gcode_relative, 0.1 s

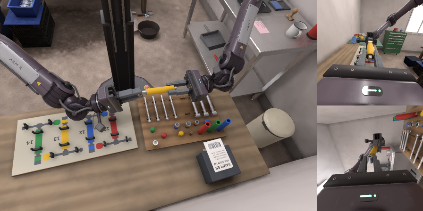R 437 14 1013, -1 98 21, 0 21 -98, 17. L 436 128 1011, 0 -100 1, -100 0 0, 21. Base. Camera 754 -50 1522, -44 21 -87, 23 97 11

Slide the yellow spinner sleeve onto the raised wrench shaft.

T1 G91 G1 X-0.1 Y0.0 Z0.0 A0.1 B0.1 C-0.3 S0.0
T2 G91 G1 X-0.4 Y-0.2 Z0.0 A0.0 B0.0 C0.0 S0.3
